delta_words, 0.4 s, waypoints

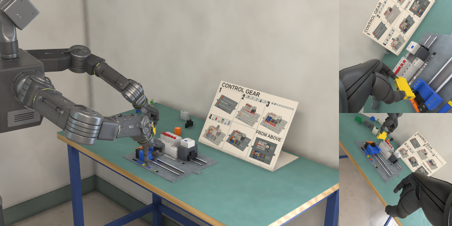R -69 823 1686, 0 100 1, 54 0 84, 21, tips 12 16 104, 12 62 105, 5 37 62, -9 34 56, -18 33 50. L -87 821 2019, -13 98 16, -80 0 -61, 16, tips 13 -19 104, 13 -59 105, 5 -38 53, -8 -36 47, -18 -35 43. Base. Camera 973, 0 35 94, 100 1 0

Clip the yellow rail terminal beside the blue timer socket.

R away 1 tipaway 0 open 1t500500500i500500500m500500500r500500500l500500500 L right 19 down 82 near 34 ccw 4 close 15t502484496i502516496m500500501r500500500l501501501 B500500500
